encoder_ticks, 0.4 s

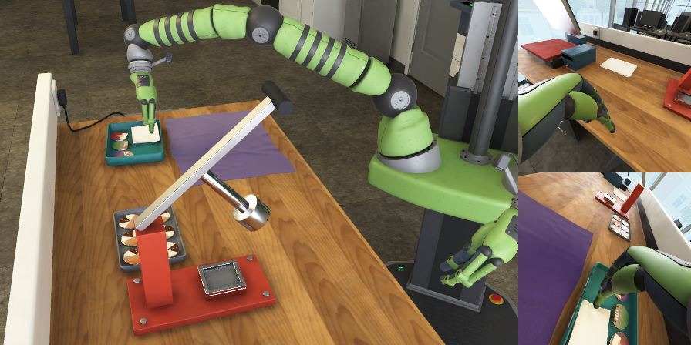R joints 59 40 -27 49 44 91 -120, 346 -857 949, -3 -2 -100, 79 61 -4, 11, tips 16 21 147, 15 61 144, 6 33 81. L joints -18 26 -6 110 42 4 -18, 662 29 1019, 5 -57 -82, -100 -9 0, 6, tips 17 -26 146, 15 -61 144, 6 -34 83. Torso joints 430. Camera 1420 60 1634, -76 -40 -52, -47 88 0
2715,2503,1738,2602,2552,3085,686,11,16,21,147,15,61,144,6,33,81,1841,2343,1982,3303,2526,2088,1847,6,17,-26,146,15,-61,144,6,-34,83,430

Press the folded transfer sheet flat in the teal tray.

2728,2525,1734,2569,2525,3112,651,8,15,21,146,15,60,144,6,34,82,1841,2343,1982,3303,2526,2088,1847,6,15,-20,145,15,-61,144,6,-34,82,430
